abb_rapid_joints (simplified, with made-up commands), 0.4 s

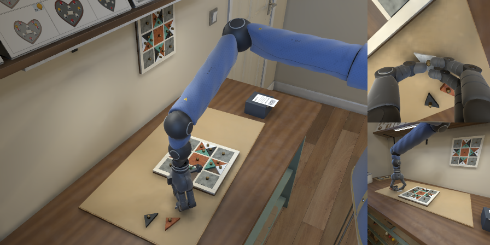R joints 93 23 -113 103 -69 -2 37, 709 -49 21, -1 -1 -100, -66 75 0, 4, tips 0 -15 158, 15 12 160, -15 10 159. Torso joints 776. Base. Camera 444 764 1004, 24 -77 -58, -96 -29 -1
MoveAbsJ [92.8,23.2,-113.0,102.6,-68.7,-2.2,37.0], v10, fine, tool0;
g_MoveTo 3.8;
Set_thumb [0.0,-15.1,158.1];
Set_index [15.2,12.5,159.7];
Set_middle [-15.2,9.9,159.2];
Set_torso [776.1];
Set_base [0.0,0.0,0.0];

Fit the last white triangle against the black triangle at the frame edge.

MoveAbsJ [93.0,23.3,-112.9,102.9,-68.9,-2.0,37.1], v10, fine, tool0;
g_MoveTo 0.0;
Set_thumb [0.0,-8.6,154.6];
Set_index [15.2,5.7,157.2];
Set_middle [-15.2,5.5,156.8];
